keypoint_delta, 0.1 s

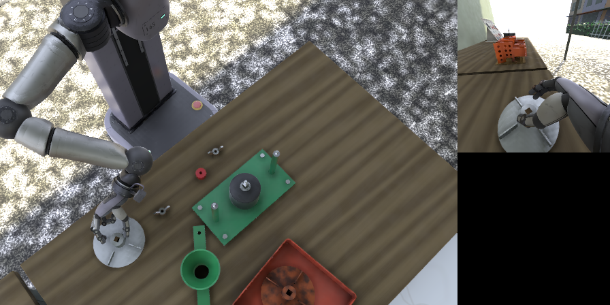R -281 1085 216, 15 67 -73, -98 0 -20, 42, tips 12 12 105, 20 67 105, 5 67 105, -8 34 55. Base. Camera 1139, 0 93 37, 100 0 0

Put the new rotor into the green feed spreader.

R500501499503500502495500500t500500500i500500500m500500500r500500500 B500500500
